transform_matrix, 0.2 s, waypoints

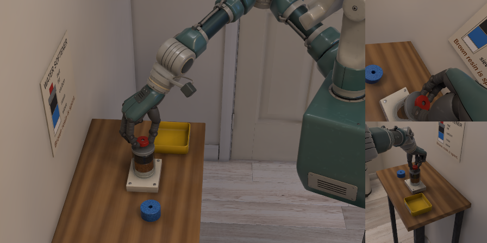R 519 100 127, -1 -1 -100, 57 82 -2, 19, tips 25 29 124, 24 65 125, 5 63 123, -10 40 60, -21 40 54. Base. Camera -75 1007 985, 38 -71 -60, -88 -47 0
matrix: -0.821 0.571 -0.011 0.519 0.571 0.821 -0.011 0.100 0.003 -0.015 -1.000 0.127; gripper: 0.019; thumb: 0.025 0.029 0.124; index: 0.024 0.065 0.125; middle: 0.005 0.063 0.123; ring: -0.010 0.040 0.060; little: -0.021 0.040 0.054
base: 0.000 0.000 0.000

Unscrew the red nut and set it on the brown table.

matrix: -0.938 0.347 -0.005 0.518 0.347 0.938 -0.003 0.102 0.004 -0.004 -1.000 0.131; gripper: 0.005; thumb: 0.014 0.057 0.113; index: 0.022 0.053 0.121; middle: 0.006 0.055 0.120; ring: -0.010 0.041 0.058; little: -0.021 0.041 0.052
base: 0.000 0.000 0.001
